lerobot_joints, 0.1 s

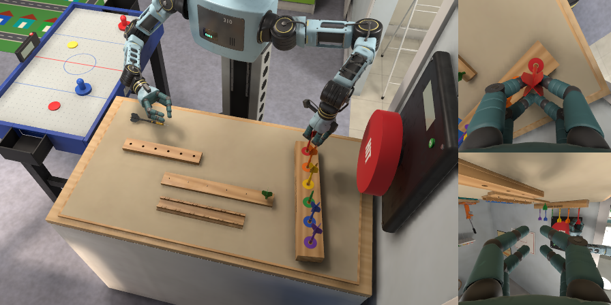R joints 8 45 -25 117 -76 39 30, 451 -53 121, 34 92 -18, -94 34 0, 15, tips 18 -16 131, 19 16 131, -19 16 131, -19 -16 131. L joints 67 111 -67 116 102 -87 -16, 316 480 144, 2 -7 -100, -93 37 -4, 0, tips 19 6 128, 19 -9 129, -19 -4 129, -19 5 129. Torso joints 640. Base. Camera 1136 592 1142, -51 -28 -81, -48 88 0
{"right_j1.pos": 7.9, "right_j2.pos": 45.2, "right_j3.pos": -25.4, "right_j4.pos": 117.3, "right_j5.pos": -75.9, "right_j6.pos": 38.5, "right_j7.pos": 30.3, "right_grip.pos": 14, "right_thumb_x.pos": 18.2, "right_thumb_y.pos": -15.7, "right_thumb_z.pos": 131.3, "right_index_x.pos": 18.6, "right_index_y.pos": 15.9, "right_index_z.pos": 131.3, "right_middle_x.pos": -18.6, "right_middle_y.pos": 16.4, "right_middle_z.pos": 131.4, "right_ring_x.pos": -18.6, "right_ring_y.pos": -16.1, "right_ring_z.pos": 131.3, "left_j1.pos": 67.4, "left_j2.pos": 111.0, "left_j3.pos": -66.7, "left_j4.pos": 115.5, "left_j5.pos": 102.0, "left_j6.pos": -87.0, "left_j7.pos": -15.9, "left_grip.pos": 0, "left_thumb_x.pos": 19.4, "left_thumb_y.pos": 6.2, "left_thumb_z.pos": 128.0, "left_index_x.pos": 18.6, "left_index_y.pos": -8.8, "left_index_z.pos": 129.2, "left_middle_x.pos": -18.6, "left_middle_y.pos": -4.4, "left_middle_z.pos": 129.4, "left_ring_x.pos": -18.6, "left_ring_y.pos": 4.5, "left_ring_z.pos": 129.4, "t1.pos": 640.3, "forward.pos": 0.0, "left.pos": 0.0, "turn_left.pos": 0.0}

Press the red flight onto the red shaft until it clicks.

{"right_j1.pos": 8.3, "right_j2.pos": 45.1, "right_j3.pos": -25.7, "right_j4.pos": 117.2, "right_j5.pos": -76.2, "right_j6.pos": 38.5, "right_j7.pos": 30.7, "right_grip.pos": 14, "right_thumb_x.pos": 18.2, "right_thumb_y.pos": -15.8, "right_thumb_z.pos": 131.3, "right_index_x.pos": 18.6, "right_index_y.pos": 16.0, "right_index_z.pos": 131.4, "right_middle_x.pos": -18.6, "right_middle_y.pos": 16.3, "right_middle_z.pos": 131.6, "right_ring_x.pos": -18.6, "right_ring_y.pos": -16.1, "right_ring_z.pos": 131.5, "left_j1.pos": 66.4, "left_j2.pos": 106.3, "left_j3.pos": -65.9, "left_j4.pos": 114.0, "left_j5.pos": 99.7, "left_j6.pos": -89.9, "left_j7.pos": -49.7, "left_grip.pos": 0, "left_thumb_x.pos": 18.9, "left_thumb_y.pos": -22.2, "left_thumb_z.pos": 107.9, "left_index_x.pos": 18.6, "left_index_y.pos": 33.5, "left_index_z.pos": 91.4, "left_middle_x.pos": -18.6, "left_middle_y.pos": 36.0, "left_middle_z.pos": 89.8, "left_ring_x.pos": -18.6, "left_ring_y.pos": -35.9, "left_ring_z.pos": 89.8, "t1.pos": 639.6, "forward.pos": 0.1, "left.pos": -0.1, "turn_left.pos": 0.0}
